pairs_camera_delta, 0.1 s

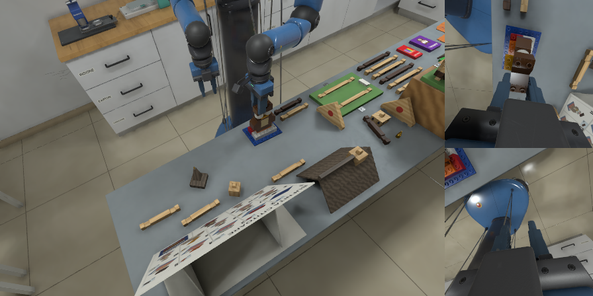R -52 -219 916, 11 59 80, -96 27 -7, 34. L 128 -145 842, 11 59 80, 45 69 -57, 30. Base. Camera 750, -11 -59 -80

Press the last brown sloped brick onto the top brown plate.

R: position x=+0 y=+0 z=+0 | L: position x=+0 y=+0 z=+0 rotation rx=+0.1 ry=+0.1 rz=-0.1 grip=-29 | base forward=+0 left=+0 turn_left=+0.0
